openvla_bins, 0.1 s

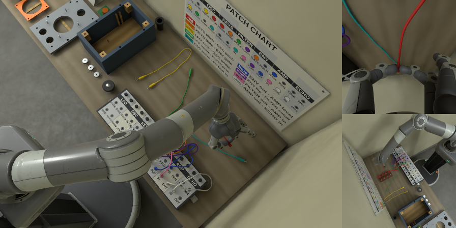R 229 112 1146, 30 57 77, 84 -54 8, 3, tips 0 -16 158, 30 96 176, 0 11 160, -30 96 176. Base. Camera 1184, -2 -32 -95

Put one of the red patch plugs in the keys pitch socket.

120 120 115 125 141 138 0 128 129 127 128 128 128 128 126 127 128 128 128 128 128 128
